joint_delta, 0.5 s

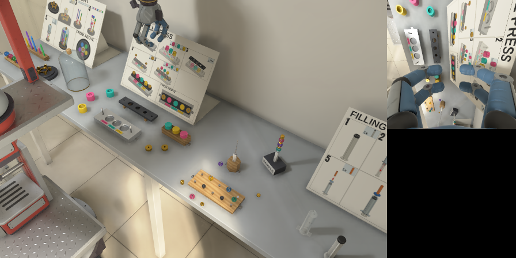R joints -84 40 96 0 44 -6, 202 592 1087, 0 0 -100, 1 100 0, 29, tips 18 -23 131, 18 22 131, -18 22 131, -18 -22 131. Torso joints 605. Camera 965 -155 1697, -43 57 -71, 79 62 2

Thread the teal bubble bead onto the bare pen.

R592498480502519461499t500501500i500500500m500500500r500500500
